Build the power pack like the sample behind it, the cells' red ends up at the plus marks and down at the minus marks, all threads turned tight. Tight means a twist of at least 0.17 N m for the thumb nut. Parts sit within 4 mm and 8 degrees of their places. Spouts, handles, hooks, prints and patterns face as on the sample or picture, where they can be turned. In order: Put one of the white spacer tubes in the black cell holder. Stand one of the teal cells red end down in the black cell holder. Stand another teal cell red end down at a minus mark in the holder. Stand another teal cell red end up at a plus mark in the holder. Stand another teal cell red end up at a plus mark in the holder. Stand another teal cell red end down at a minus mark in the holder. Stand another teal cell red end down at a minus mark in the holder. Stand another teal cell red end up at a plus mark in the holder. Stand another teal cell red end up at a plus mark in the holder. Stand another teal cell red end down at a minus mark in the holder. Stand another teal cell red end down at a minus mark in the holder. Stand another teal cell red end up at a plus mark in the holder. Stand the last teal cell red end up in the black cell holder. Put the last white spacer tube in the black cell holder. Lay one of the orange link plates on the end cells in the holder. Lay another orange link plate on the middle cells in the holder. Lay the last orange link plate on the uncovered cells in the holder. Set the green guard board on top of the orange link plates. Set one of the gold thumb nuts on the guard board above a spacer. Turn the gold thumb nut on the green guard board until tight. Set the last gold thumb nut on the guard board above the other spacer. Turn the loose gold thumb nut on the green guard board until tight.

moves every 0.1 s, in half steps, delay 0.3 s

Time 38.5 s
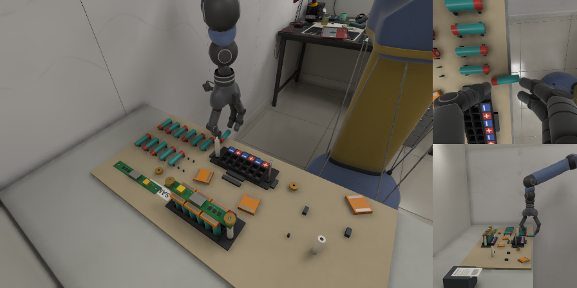C543 R502621402499600497570503571049t500463677i515536678m485535678e504498505

R508496514475528506500t500502500i500499500m500499500
R508496514475526506500t500506499i500495500m500495500
R509496516473526507500t500501500i500499500m500499500
R508494514473526507500t500504499i500497499m500497499
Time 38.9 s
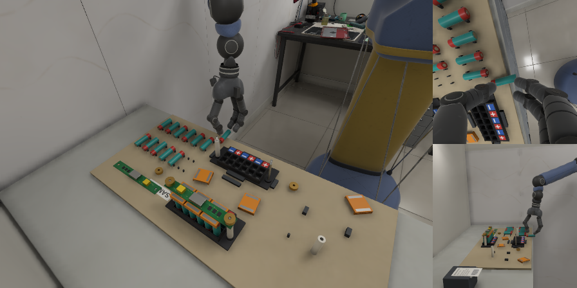C543 R503620404492598480582518555034t500471676i515528678m485528678e508503523

R508496514475526506500t500499500i500499500m500499500
R508498514474524504500t500502500i500498500m500498500
R508502514471524501500t500505498i500496499m500496499
R508504514469522498500t500508498i500494499m500494499
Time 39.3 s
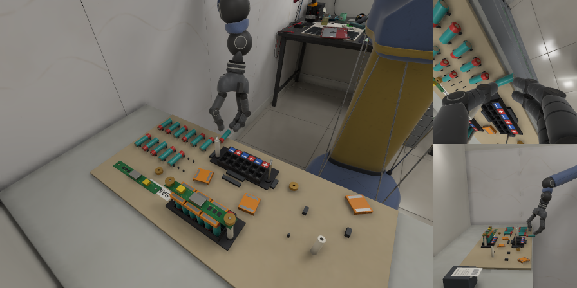C543 R504619407482592465589531533027t500475676i515525678m485525678e514508540

R509504516469518498500t500497501i500501501m500501501
R506504515468518496500
R508506514468520496500
R507506512466520498500
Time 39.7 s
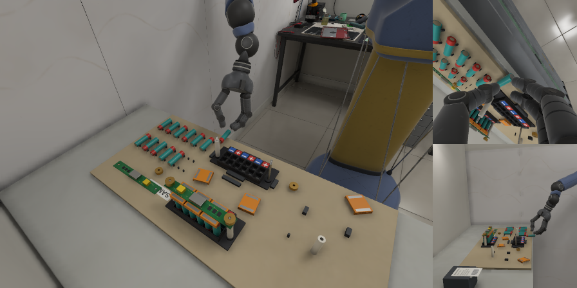C543 R505620410472582450593536506017t500481674i515520677m485520677e524512557

R508506514466518498500e526496536
R508508514466518498500e511486515
R509508513466518498500e494476495
R508508511466518498500e484484477
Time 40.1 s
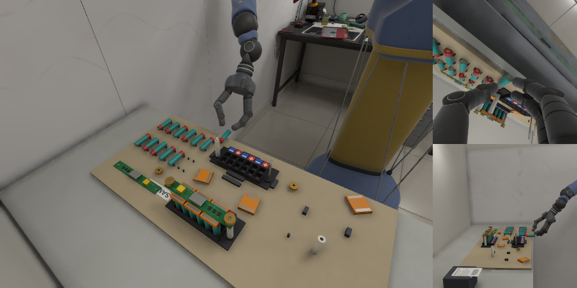C543 R505621412466571438594533487026t500475676i515524678m485524678e529513565

R507508510465516496500e474490464
R505508506465512493500e465494451
R504512505465510493500
R504512502464510491500
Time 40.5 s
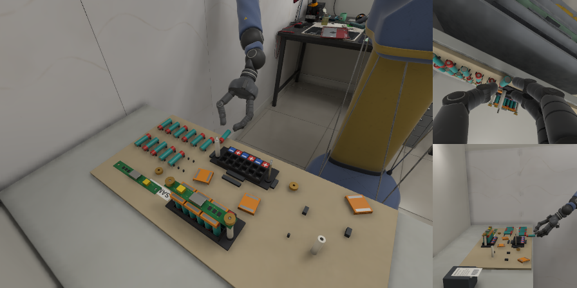C543 R506623414459556429591525467027t500475676i515524678m485524678e529510565

R506510501463508493500
R504510499463508493500
R504512499464508491500
R506512498464508491500
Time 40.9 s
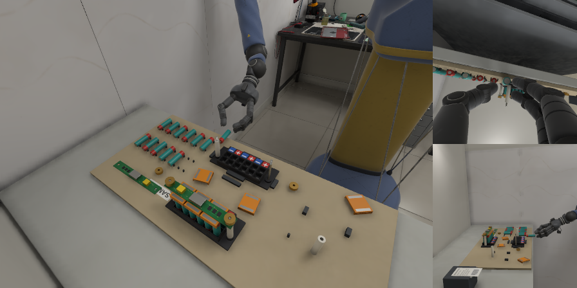C543 R506625415454538419588506453027t500475676i515524678m485524678e520512551

R506510498465508493500
R505508496472506496500
R503504498480504497500
R504502495486504498500
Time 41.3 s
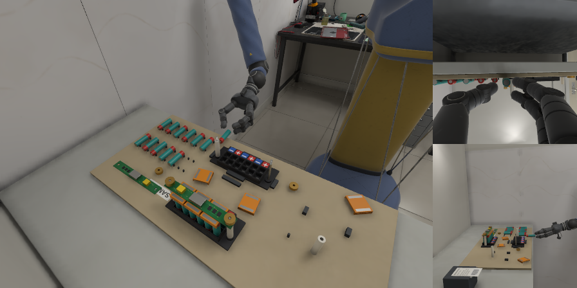C543 R506627415452522415585489449027t500474676i515524678m485524678e513518536

R504502495489504498500e499534478
R502502493489502498500e505534496
R500500497489502498500e510534510
R499500491489502498500e510534510
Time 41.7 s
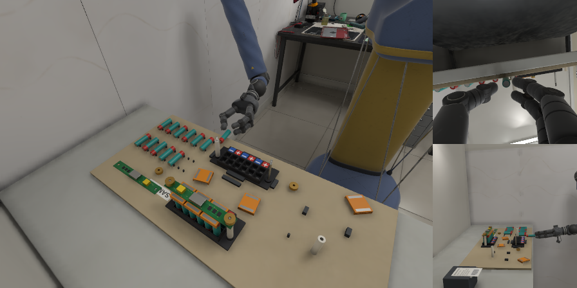C543 R506628415450510414583478449027t500475676i515524678m485524678e510527524

R495500489489502498500e510532510
R495498489490500497500e509524509
R498498494493500498500e504514502
Re502508499
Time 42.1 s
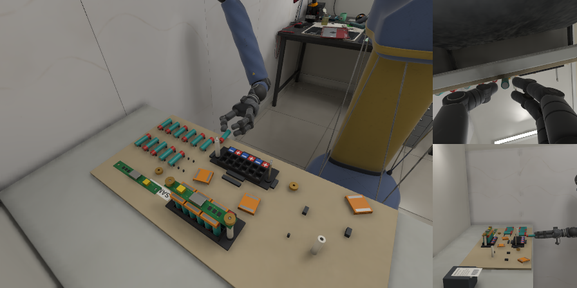C543 R506628413449504414582473450027t500475676i515524678m485524678e511533525

hold
hold
hold
hold
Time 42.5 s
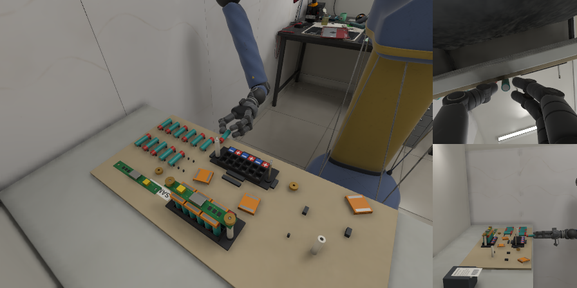C543 R504629412448500414581469451027t500475676i515524678m485524678e512537526

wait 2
R502496499
R502494499
R502494499e503502508
R500494500e505502514
R500494500e504500512
Re504502509
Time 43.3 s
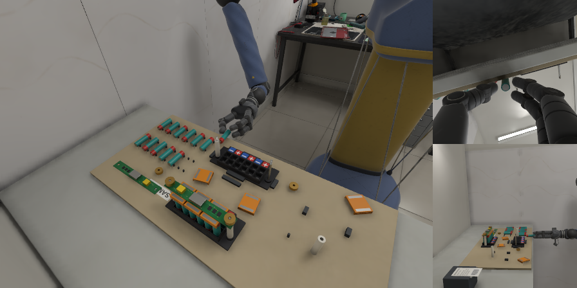C543 R504628411448500414581469451027t500475676i515524678m485524678e513537526

hold
hold
R501496502
hold
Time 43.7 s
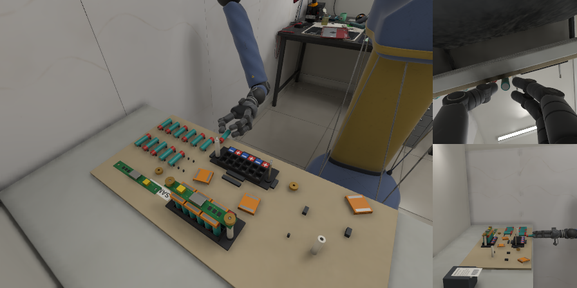C543 R504628411448500414581469451027t500475676i515524678m485524678e513537528

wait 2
Rt500505500i500495500m500495500
hold
Rt500505500i500494500m500494500
Rt500505500i500494500m500494500
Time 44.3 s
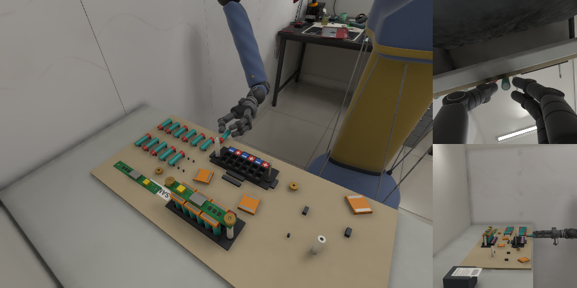C543 R504628411448500414581469451027t500475676i515524678m485524678e513537529

Rt500505500i500494500m500494500
Rt500505500i500494500m500494500
Rt500499500i500499499m500494500
Rm500494500
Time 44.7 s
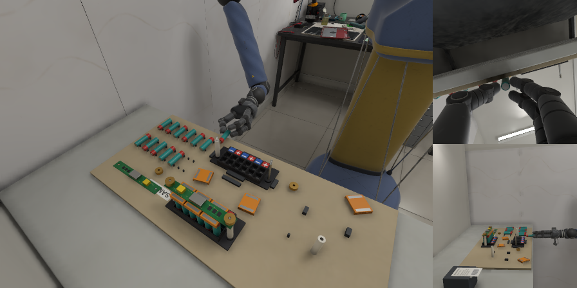C543 R504628411448500414581469451015t500480676i515518678m485518678e513537529

Rm500494500
Rt500506499i500495499m500498499
Rt500510497i500492498m500497497
Rt500512496i500490498m500496497
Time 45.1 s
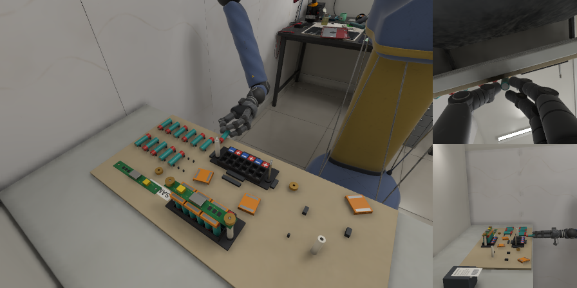C543 R504628411448500414581469451010t500481677i515516679m485511679e513537529

Ri500490497
Ri500488496
R503494500i500487495
R503488500501500502500
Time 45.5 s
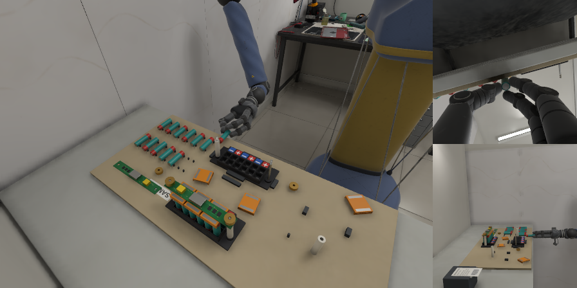C543 R504628411448500414581469451004t500484676i515517679m485506676e513537529

R503478498504500502500
R502468493511498502500
R501462487521496505500
R500458483529494506500
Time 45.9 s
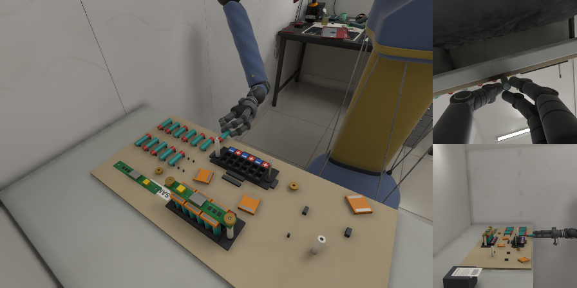C543 R504627411448501414581470450003t500485676i515517679m485504676e513535530

R500458480536492506500
R502458479538490505500
R504458478538490505500
R502460476539492506500
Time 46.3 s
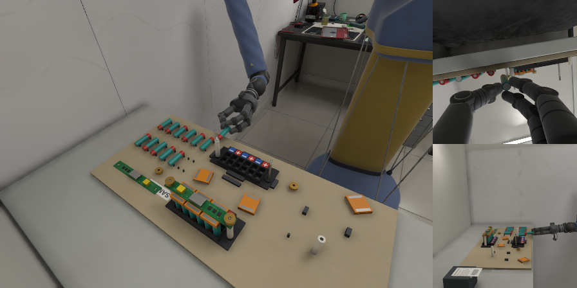C543 R503620408450511414583479448003t500485676i515517679m485504676e514524536

R501460477539492506500
R501458477541490505500
R501460477540488503500
R502462479537488503500
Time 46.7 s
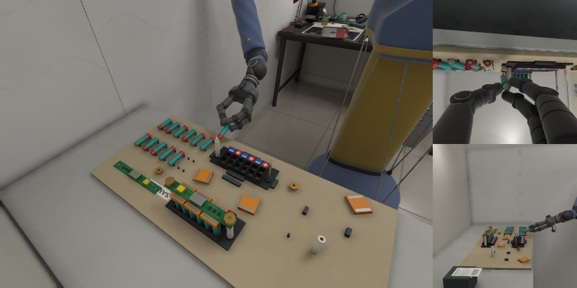C543 R504613403453533418586497450003t500485676i515517679m485504675e518509548

R502462479534486502500
R502464479533484501500
R502464479534484500500
R501464477534484500500
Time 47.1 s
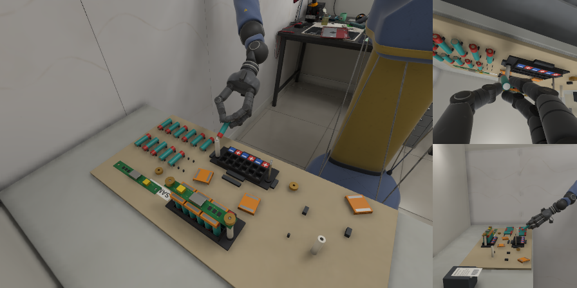C543 R503606398457553427590514458003t500485676i515517679m485504675e522501554

R501464477534484500500
R502466476537482500500
R503470473537482500500
R503476473535480497500
